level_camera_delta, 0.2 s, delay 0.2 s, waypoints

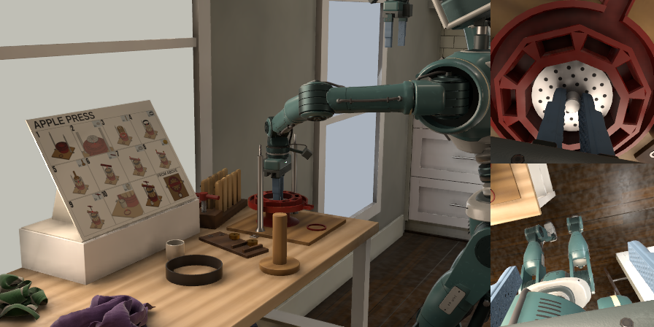R 452 78 2064, 0 100 0, 51 0 86, 110. L 95 517 1905, 1 100 0, -37 0 -93, 15. Base. Camera 601, 0 21 98, 100 0 0

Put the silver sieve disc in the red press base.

R500500500 L500500500500499501513 B500500500
